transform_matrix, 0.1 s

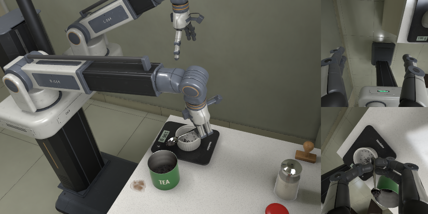R 669 -100 131, -10 25 -96, 76 -61 -23, 3, tips 0 -12 130, 12 8 131, -12 7 131. L 503 203 244, 1 0 -100, 0 -100 0, 126, tips 0 75 145, 12 -74 147, -12 -74 147. Camera 945 -734 827, -41 64 -65, 89 44 -13
right matrix: 0.641 0.762 -0.095 0.669 0.757 -0.606 0.246 -0.100 0.130 -0.230 -0.965 0.131; gripper: 0.003; thumb: 0.000 -0.012 0.130; index: 0.012 0.008 0.131; middle: -0.012 0.007 0.131
left matrix: 1.000 0.000 0.005 0.503 0.000 -1.000 0.002 0.203 0.005 -0.002 -1.000 0.244; gripper: 0.126; thumb: 0.000 0.075 0.145; index: 0.012 -0.074 0.147; middle: -0.012 -0.074 0.147

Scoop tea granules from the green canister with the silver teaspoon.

right matrix: 0.639 0.766 -0.078 0.677 0.754 -0.601 0.265 -0.053 0.156 -0.229 -0.961 0.128; gripper: 0.000; thumb: 0.000 -0.007 0.127; index: 0.012 0.005 0.130; middle: -0.012 0.006 0.130
